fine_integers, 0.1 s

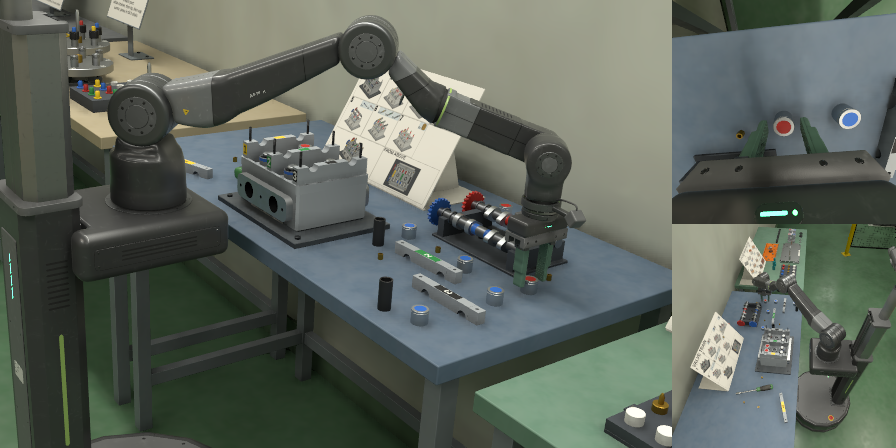R 552 -552 30, 0 0 -100, -100 3 0, 46. Base. Camera -646 -1530 695, 57 74 -36, 81 -59 5
55237,-55198,3029,-21918,22501,23,4585,0,0,0

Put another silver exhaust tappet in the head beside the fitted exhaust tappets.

55188,-55175,2706,-21920,22499,17,4585,11,20,-2
